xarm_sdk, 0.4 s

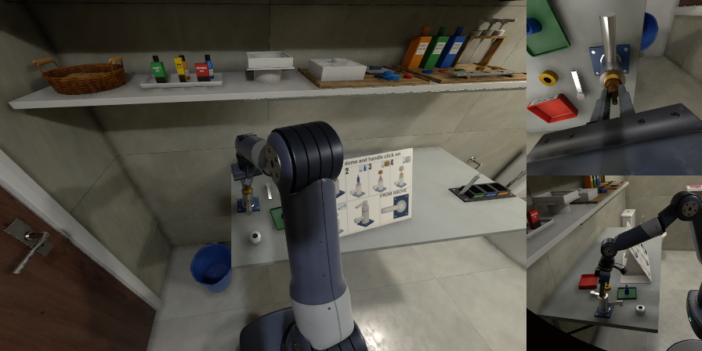R 597 84 135, 24 4 -97, -15 99 0, 17. Base. Head -12 40. Camera 24 136 667, 74 -16 -65, -21 -98 0
arm.set_servo_cartesian([596.6, 84.0, 135.1, -179.9, 14.2, -171.2])
arm.set_gripper_position(131)
base.move(0.0, 0.0, 0.0)
head.move(-12.0, 40.4)

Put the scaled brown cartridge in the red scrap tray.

arm.set_servo_cartesian([596.0, 83.7, 141.4, -179.9, 14.2, -171.2])
arm.set_gripper_position(0)
head.move(-12.1, 40.4)
